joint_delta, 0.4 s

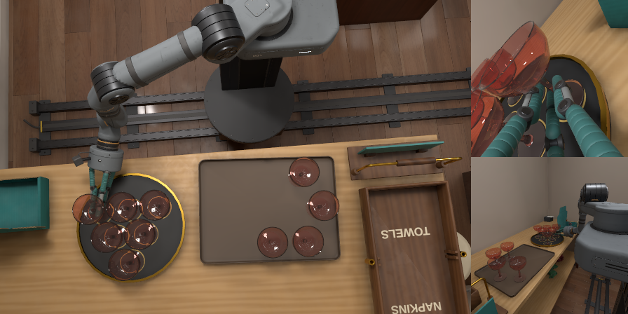R joints 53 20 96 76 98 80 -15, 523 -541 901, 91 -27 -32, -29 -96 0, 16. Torso joints 910. Base. Camera 617 -128 2253, -17 2 -99, 8 100 1

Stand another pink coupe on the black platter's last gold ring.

R499498511488503499502484 B500500500
